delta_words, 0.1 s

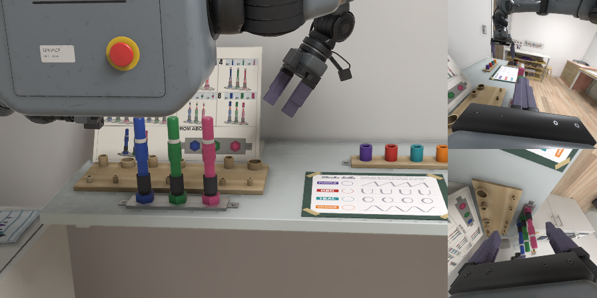R 106 421 1488, -58 79 -20, 32 0 -95, 94. L -197 403 1432, 99 3 -15, -15 0 -99, 0. Base. Camera 621, -1 33 94, 100 4 0

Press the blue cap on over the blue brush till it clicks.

R right 0 L left 1 up 6 away 1 tipnear 2 tipleft 1 open 1 B500500500
